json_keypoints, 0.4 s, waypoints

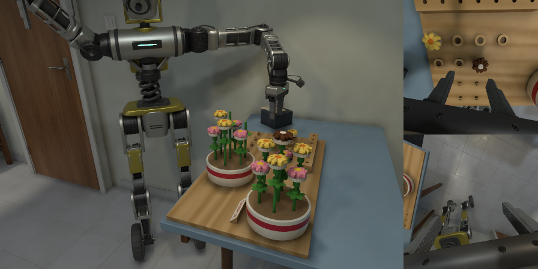R 401 -268 552, 0 0 -100, 0 -100 0, 110. L 316 481 167, -1 0 -100, 65 -76 0, 58. Base. Camera 1354 -16 572, -90 16 -40, 19 98 -4
{"right": {"points": [401.1, -268.5, 671.7, 401.1, -203.3, 551.8, 401.2, -333.3, 551.7]}, "left": {"points": [316.7, 480.9, 287.3, 341.0, 451.4, 167.1, 290.7, 510.5, 167.5]}, "base": [0.0, 0.0, 0.000]}

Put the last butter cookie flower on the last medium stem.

{"left": {"points": [265.8, 588.5, 204.9, 293.7, 563.2, 84.7, 236.5, 614.4, 85.2]}}
